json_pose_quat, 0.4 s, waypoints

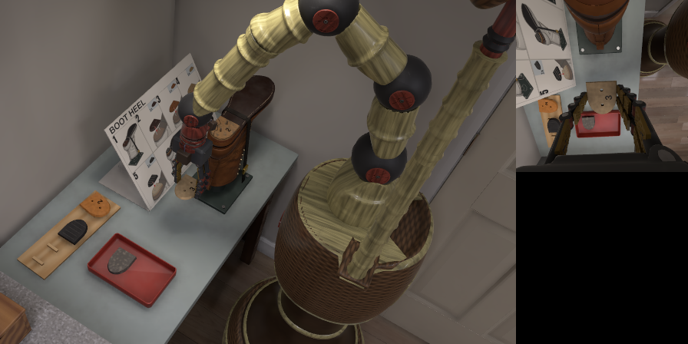R 463 99 202, -1 0 -100, -99 10 1, 61. Camera 101 928 1372, 14 -63 -76, -90 -39 16
{"arm": {"position": [0.463, 0.099, 0.202], "rotation": [0.004, 0.669, -0.743, -0.003], "gripper": 0.061}}

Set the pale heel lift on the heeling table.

{"arm": {"position": [0.467, 0.140, 0.073], "rotation": [-0.001, 0.669, -0.743, -0.002], "gripper": 0.052}}
